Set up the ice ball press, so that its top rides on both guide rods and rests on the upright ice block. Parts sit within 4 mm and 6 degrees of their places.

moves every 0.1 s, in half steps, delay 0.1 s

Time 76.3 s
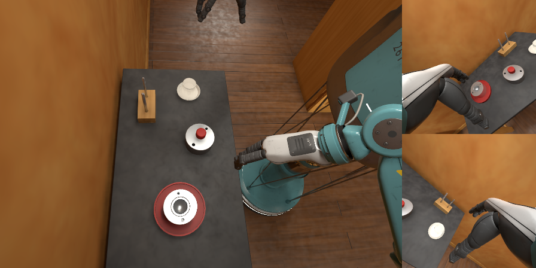C565 R528605385500600500400500497096t515488623i521606624m504606625e594591435 L548610285500600500600500503096t515512623i521394624m504394625e602586222

hold
B502504504
B507515515
B513529529
B518541541
B521549549
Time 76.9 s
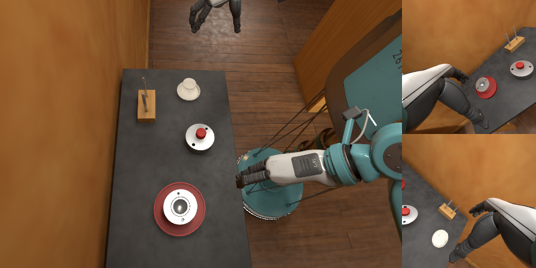C565 R521605370500600499400500491096t515488623i521606624m504606625e587591426 L547610271500600499600500509096t515512623i521394624m504394625e604586214

B521551551
B520548547
B517539539
B512527527
B505512513
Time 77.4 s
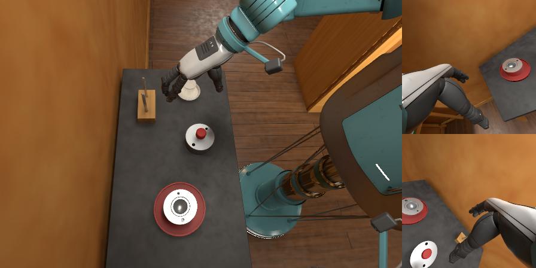C565 R508605319500600500403500475096t515488623i521606624m504606625e563591386 L550611227500600500597500525096t515512623i521394624m504394625e617586181

hold
hold
hold
hold
hold
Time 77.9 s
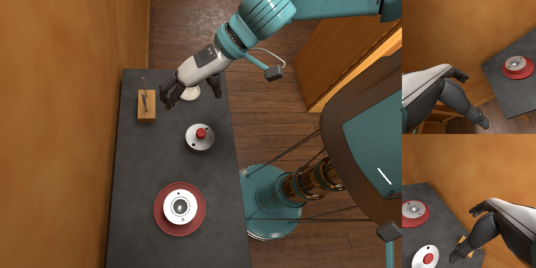C565 R508605318500600500404500474096t515488623i521606624m504606625e560591382 L551610225500600500596500526096t515512623i521394624m504394625e619586178

hold
hold
hold
hold
hold
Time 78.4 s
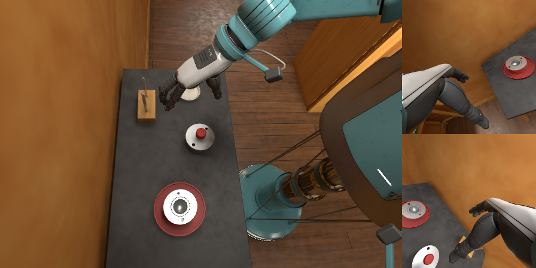C565 R508605317500600500404500474096t515488623i521606624m504606625e560591381 L551610225500600500596500526096t515512623i521394624m504394625e619586177

hold
Ri498500500m500487500
Ri496500500m500461491
Ri495500500m501444468
Rm502453454
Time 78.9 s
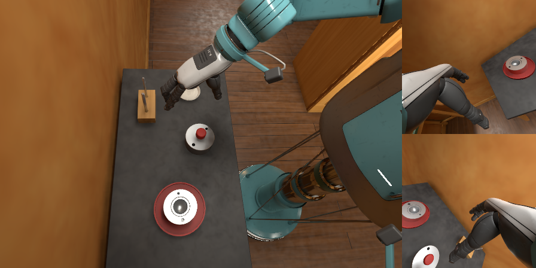C565 R508605317500600500404500474089t515488623i518605624m504579621e560591381 L551610225500600500596500527096t515512623i521394624m504394625e619586177

Ri498500500m502477460
hold
Rm500499492
hold
R495504507t500504501i500496501
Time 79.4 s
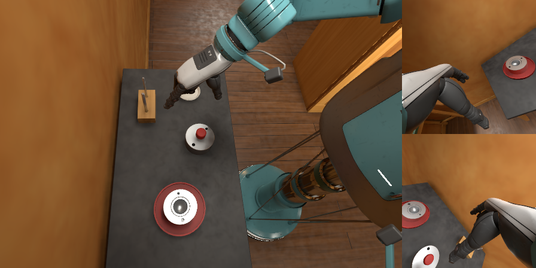C565 R508605317500600500404500474072t515488623i516605624m506544575e560591381 L551610225500600500596500527096t515512623i521394624m504394625e619586177

R482514524500498500500t500510501i499490501
R466528546500496500500t500512501i500489501
R452540567499494501500t500513500i500487500
R443546580500494503500t500512500i500487500
R441550584500494503500t500512500i500487500
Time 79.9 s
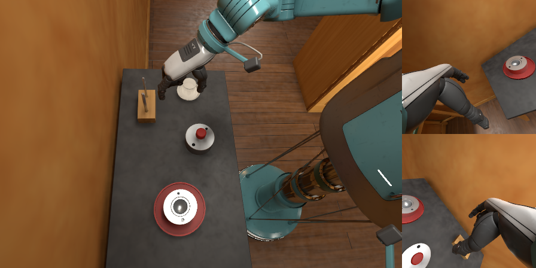C565 R500611328500600500404500470050t515502624i515590625m506544574e564591387 L551610225500600500596500526096t515512623i521394624m504394625e619586177

R441552582500494503500t500514500i500487500
R441554582500494503500t500512500i500488500
R441556582500494503500t500510500i500488500
R443556580500494503500t500509500i500495500
R446560578500494503500i500496500
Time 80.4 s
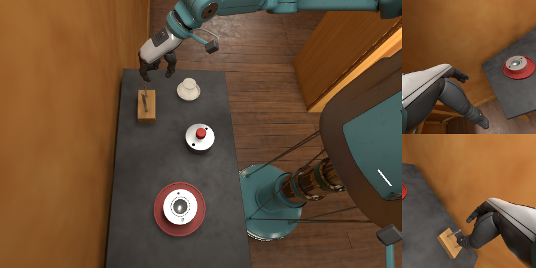C565 R484625349498600499406498465023t515520624i516571625m506543574e568590395 L551610225500600500596500526096t515512623i521394624m504394625e619586177

R446562575500494503500t500504499i500493499
R452562564500496503500t500499500i500499500
R466556543500498503500t500503499i500497499
R482542524500498503500t501513497i501490497m500500498
R492522509t500499500i500501500m501500500
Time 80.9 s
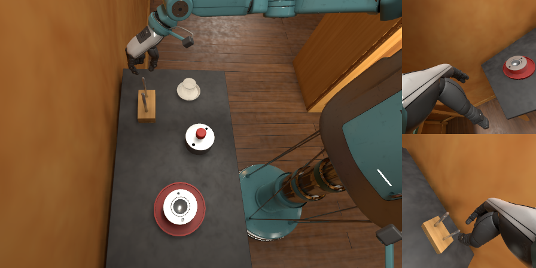C565 R472641365497600499408497461015t515525624i516567625m506543574e566591391 L551610225500600500596500527096t515512623i521394624m504394625e619586177

Rt500504500i500496500m500500499
Rt499494502i499506502m500500501
Rm500500501
hold
hold
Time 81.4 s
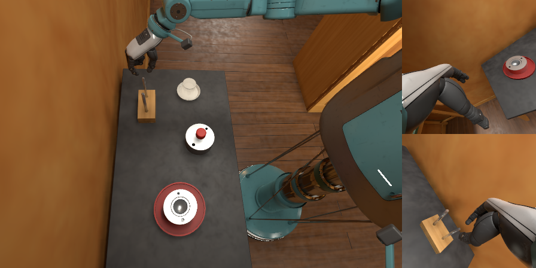C565 R472642366496600499408496461015t515526625i515568625m506543574e565592390 L551610225500600500596500526096t515512623i521394624m504394625e619586177

hold
R498524494t500506500i500496500
R495546488i500495500
R495550488t500506500i500495500
R497538497t500505500i500495500
R500522500t500505500i500495500
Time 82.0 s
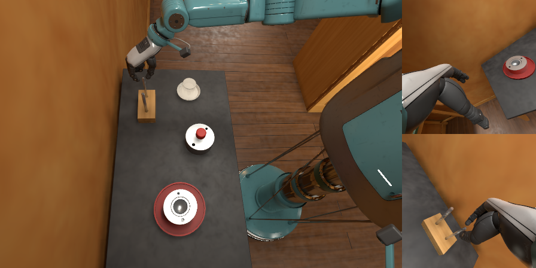C565 R471650364496600499408496461008t515531625i515563626m506543574e564594386 L551610225500600500596500527096t515512623i521394624m504394625e619586177

Rt500505500i500494500
Rt500505500i501494500
Rt500505500i501494500
Rt500502500
Rt501504498i501495498m500500499
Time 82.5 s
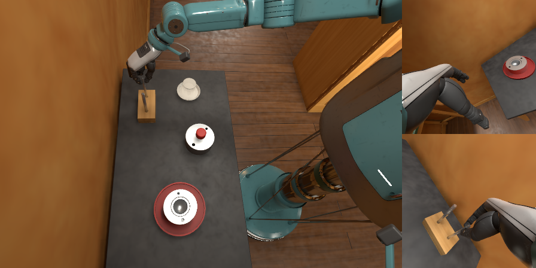C565 R471652364496600499408496461000t515537625i516557626m506543574e564594385 L551610225500600500596500526096t515512623i521394624m504394625e619586177

Rt501508497i501492497m500500497
Ri501493497
R500498500t500510497i501492497m500500497
R500486500m500500497
R500472500t501509498m500500497
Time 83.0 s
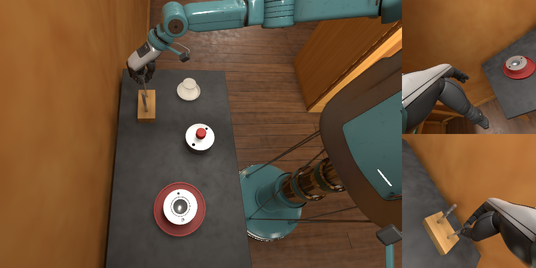C565 R471652364496600499408496461000t515537624i516555626m506543571e564594385 L551610225500600500596500527096t515512623i521394624m504394625e619586177

R500454500
R500436500500498500500m500500497
R500418497500490500500
R502404496500484500500
R505396488499478499500m500500497
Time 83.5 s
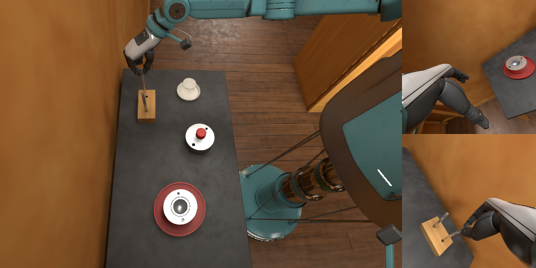C565 R471639364496600499409496458000t515538625i516555626m507544567e564591389 L551610225500600500596500526096t515512623i521394624m504394625e619586177

R508394479499476499500
R512400465500476500500
R516406451501476499500e482464497
R522420435500476497500e482470492
R529436421499476499500
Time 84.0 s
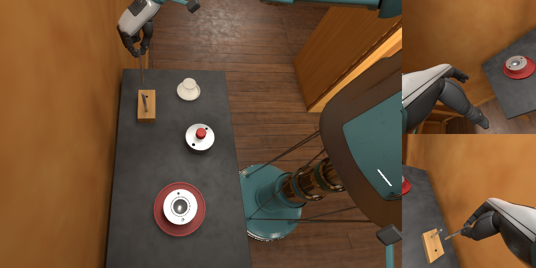C565 R474612357496600498420496440000t515538625i516555626m507544564e561581391 L551610225500600500596500527096t515512623i521394624m504394625e619586177

R532458407500476500500
R534476400500476500500
R534496397499476499500
R534510400499476499500
R536524402499478499500
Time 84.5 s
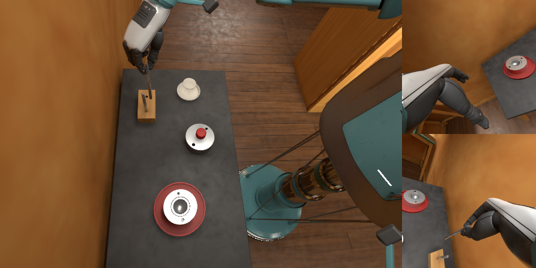C565 R482602333497600497435496424000t515538625i516555626m507544564e557580385 L551610225500600500596500527096t515512623i521394624m504394625e619586177

R536532402500478500500
R534538403500476500500
R534544406500476500500
R532550410499476499500t503509497m500501499
R531554411497476500500
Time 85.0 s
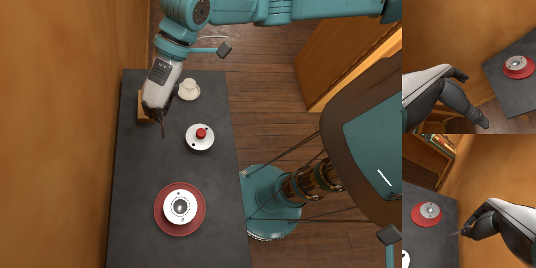C565 R492611307498600497452497412000t515538625i516555626m507544564e555586373 L551610225500600500596500527096t515512623i521394624m504394625e619586177

R531558414499476501500
R528562417500476500500
R527568422500476500500
R525570429500478500500
R519560449499486501500
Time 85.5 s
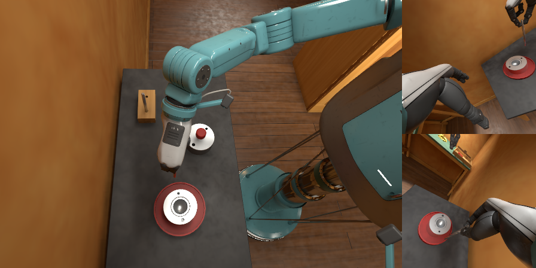C565 R500627285499600497473496404000t516538625i516555626m507545563e555592358 L551610225500600500596500527096t515512623i521394624m504394625e619586177

R512546468499494501500
R505526488
R502510496
hold
hold
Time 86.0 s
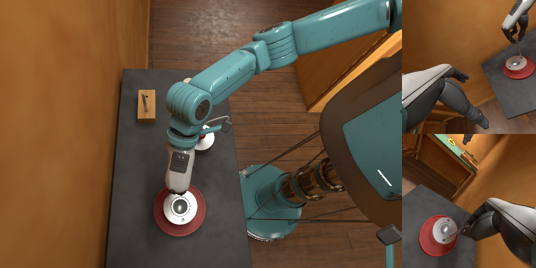C565 R503637277499600496479496402000t516538625i516555626m507545563e557595352 L551610225500600500596500526096t515512623i521394624m504394625e619586177

hold
hold
hold
R499504501
R500508503
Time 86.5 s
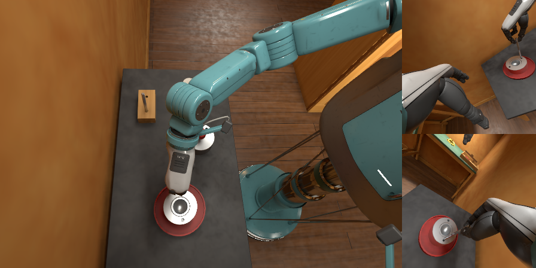C565 R503637277499600496479496402000t516538625i516555626m507545563e557595352 L551610225500600500596500527096t515512623i521394624m504394625e619586177

hold
R499502501
hold
hold
hold
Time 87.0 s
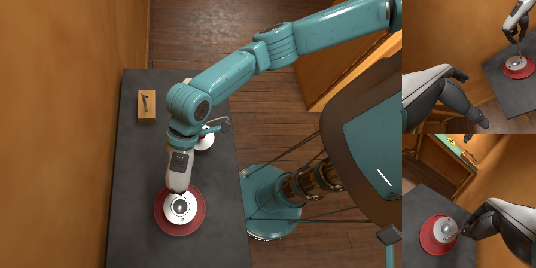C565 R502638277499600496479496402000t516538625i516555626m507545563e557596352 L551610225500600500596500527096t515512623i521394624m504394625e619586177

hold
hold
hold
R500502500
R503504500
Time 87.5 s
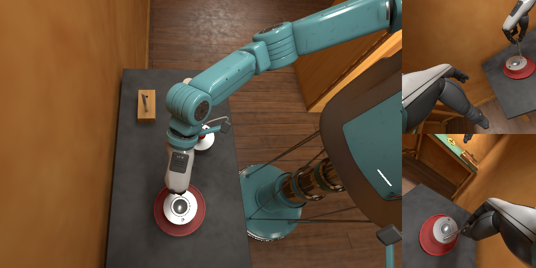C565 R502638277499600496479496402000t516538625i516555626m507545563e557596352 L551610225500600500596500527096t515512623i521394624m504394625e619586177

R503506500
R500504500
R500504500
hold
R500504500
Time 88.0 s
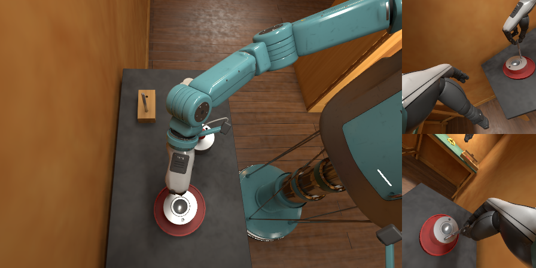C565 R503639277499600496479496402000t516538625i516555626m507545563e557596352 L551610225500600500596500526096t515512623i521394624m504394625e619586177

hold
hold
hold
R500514500
R500528500
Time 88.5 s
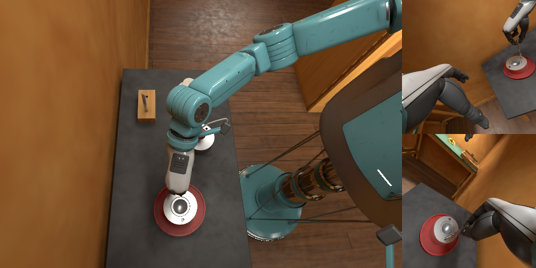C565 R503640277499600496479496402000t516538625i516555626m507545563e557596352 L551610225500600500596500526096t515512623i521394624m504394625e619586177

R499532499
R497526500
R500516500
hold
hold
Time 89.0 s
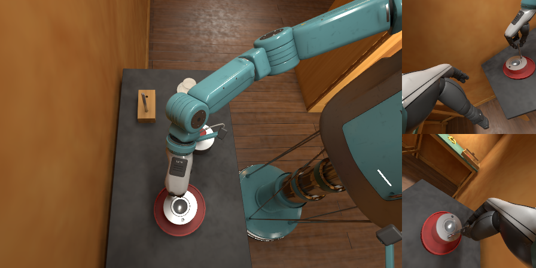C565 R502646277499600496479496402000t516538625i516555626m507545563e558598350 L551610225500600500596500527096t515512623i521394624m504394625e619586177

hold
Rt500507498i501494498
R500494500t500502499i500498499
R500474500t500499500i500501500
R499450499t501499500i500501500
R499436499t501498500i500502500
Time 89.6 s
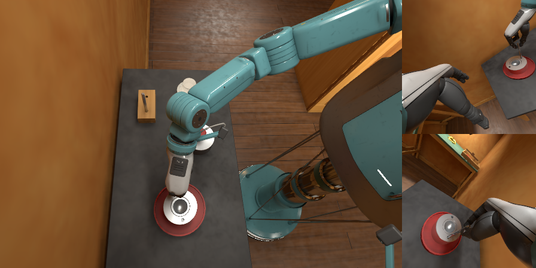C565 R503644277499600496479496402000t515537625i516556626m507545563e558597351 L551611225500600500596500526096t515512623i521394624m504394625e619586177

R500436500t501498500i500502500
R499458501t500494500i499505500m500500502
R500484500t499494500i499506500m500499505
R500498500m500499504
Rm500498505e496492504
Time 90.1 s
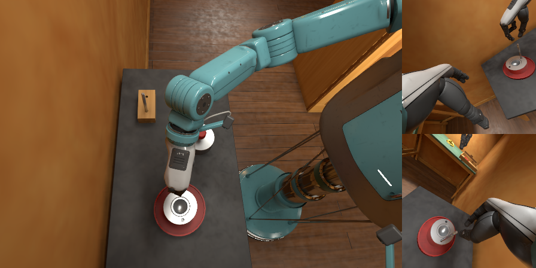C565 R502632277499600496479496402007t516531625i515561626m507544565e556594352 L551610225500600500596500526096t515512623i521394624m504394625e619586177

Rm500498504
Rm500499504
hold
Ri500501500
Rt500495501i500508501m499500506
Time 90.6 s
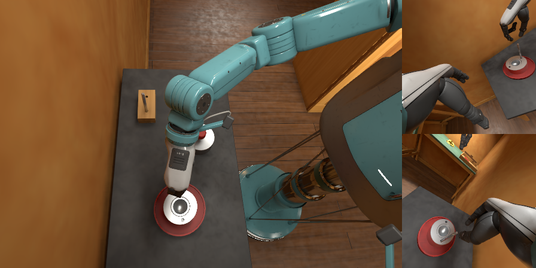C565 R502632277499600496479496402009t515529625i515564626m507542572e555593353 L551610225500600500596500527096t515512623i521394624m504394625e619586177

Rt500482502i501520502m498506526
Rt500468501i503530501m498530547
Rt500466498i506532498m500554545
Rt500475496i507521496m502552526
Ri505511497
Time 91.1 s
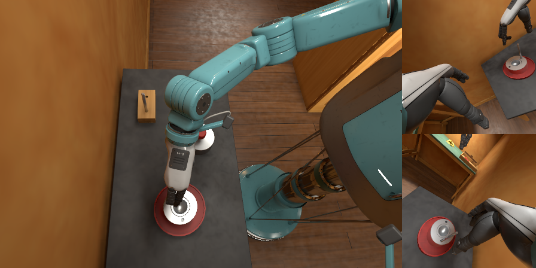C565 R502632277499600496479496402078t515496625i520599626m505579624e555593353 L551610225500600500596500527096t515512623i521394624m504394625e619586177

Rm501518500
hold
hold
R492500524500506500500t500507501i500493501m500496500
R480500550500514500500t500513501i500487501m500489500
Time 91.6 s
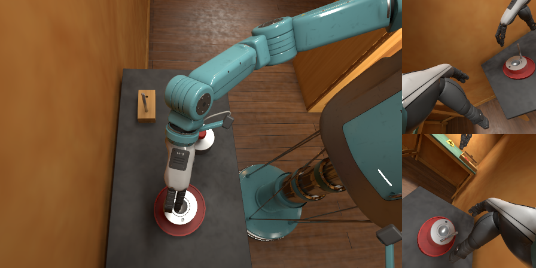C565 R502632277499600496479496402096t515488623i523606624m507606625e555593353 L551610225500600500596500527096t515512623i521394624m504394625e619586177

R470500578500524500500t500515501i500485501m500488500
R465502593500528500500t500512500i501488500m500488500
R461504601501530499500t500512500i500488500m500488500
R460504602501532499500t500513500i500488500m500488500
R459504601500532500500t500513500i500488500m500488500
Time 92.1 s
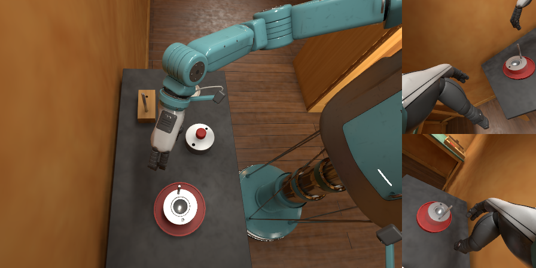C565 R493633300499600497457496410062t515508624i524584625m507587625e557594366 L551610225500600500596500526096t515512623i521394624m504394625e619586177

R459504601501530501500t500511500i500488500m500488500
R460508602501530501500t500509500i500490500m500488500
R460508602500532500500t500507500i500495500m500495500
R460512602500532500500t500503500i500497500m500494500
R459514601501532499500t500499500i500499500m500499500
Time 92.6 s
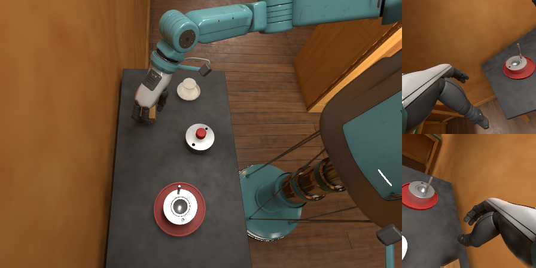C565 R482634327498600497433496426033t515523625i524570625m507572626e561593379 L551610225500600500596500526096t515512623i521394624m504394625e619586177

R462518598501530499500t500503499i500496499m500496499
R463524591501528501500t500502500i500499500m500499500
R472530571501522501500t500503500i500499500m500498500
R483532544500514500500t501506499i500498500m500497499
R492522518t500499500i500501500m500499500
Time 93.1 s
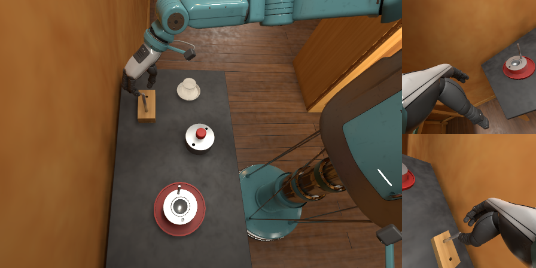C565 R473641349498600498417497444027t515526624i524567625m506568625e562592384 L551610225500600500596500527096t515512623i521394624m504394625e619586177

Rt500499500m500501500
R500500500
hold
hold
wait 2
R500526497t500504500i500495500m500495500
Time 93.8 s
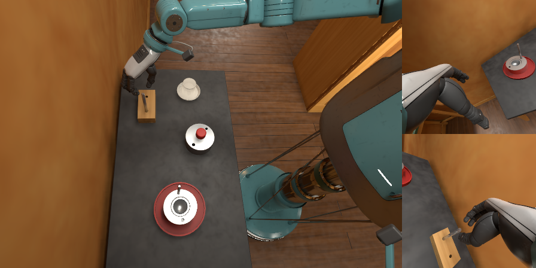C565 R473642350497600498417497445028t515526624i524568625m506568625e562592383 L551610225500600500596500526096t515512623i521394624m504394625e619586177

R499548496
R499552496t500504500i500495500m500495500
R499536499501500501500t500504500i500495500m500495500
R500520500i500495500m500495500
Rt500503500i500495500m500495500
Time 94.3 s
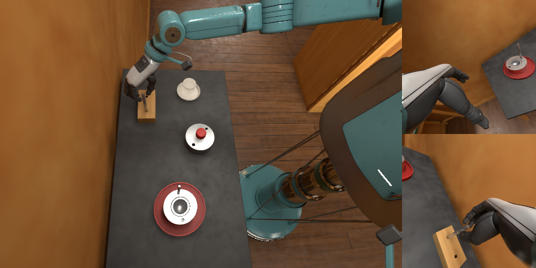C565 R472652350497600498417497445017t515530624i524563625m506563625e562595379 L551611225500600500596500527096t515512623i521394624m504394625e619586177

Rt500503500i500495500m500495500
Rt500504500i500495500m500495500
Rt500504500i500495500m500495500
Rt500504500i500494500m500495500
Rt499500500i500497500m500499500
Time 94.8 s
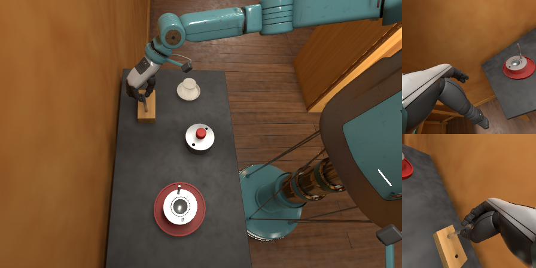C565 R472652350497600498417497445005t515535624i524555626m507555625e562595379 L551610225500600500596500526096t515512623i521394624m504394625e619586177

Rt500504499i499498499m500499499
Rt500506498m500499498
Rt501508498i499497499m500497499
R501498499
R501486499t501505499m499496499
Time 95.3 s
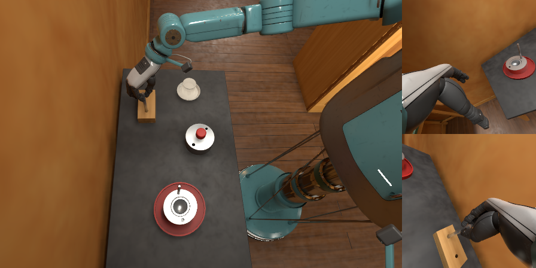C565 R472653350497600499417497445002t515537624i524554626m507554625e562595379 L551610225500600500596500527096t515512623i521394624m504394625e619586177

R500472500i499495498
R499454501
R502438496
R507424478500494500500
R515418457500486500500
